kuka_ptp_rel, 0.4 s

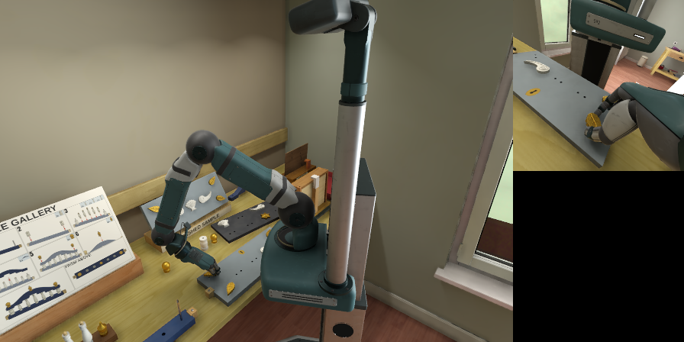R joints -8 46 111 66 -143, 360 9 50, -14 -38 -91, -94 35 0, 15, tips 15 25 124, 15 67 126, 7 44 64. Torso joints 651. Base. Camera -2 790 833, 20 -88 -42, -98 -21 -4

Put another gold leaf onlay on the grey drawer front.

PTP_REL {A1 -0.03, A2 0.88, A3 -0.50, A4 -0.09, A5 1.09}
GRIP(0.3)
